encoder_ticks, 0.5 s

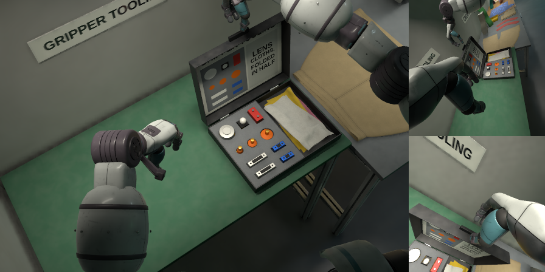R joints 115 -7 -76 32 72 -75 22, 943 170 398, -13 -4 -99, 94 30 -13, 38, tips 21 29 153, 30 88 154, 6 87 154. L joints 79 96 -39 110 116 -76 -24, 510 506 444, 0 0 -100, -74 67 0, 60, tips 22 -18 153, 30 -98 155, 6 -98 155. Torso joints 516. Base. Camera -41 510 1490, 48 -10 -87, -27 -96 -4
3353,1973,1182,2417,2868,1192,2295,38,21,29,153,30,88,154,6,87,154,2943,3140,1602,3302,3368,1188,1771,60,22,-18,153,30,-98,155,6,-98,155,516,0,0,2048

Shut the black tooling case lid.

3358,1986,1135,2444,2906,1209,2314,20,22,43,151,30,78,153,6,80,153,2944,3140,1604,3301,3368,1187,1771,60,22,-18,153,30,-98,155,6,-98,155,515,0,0,2048
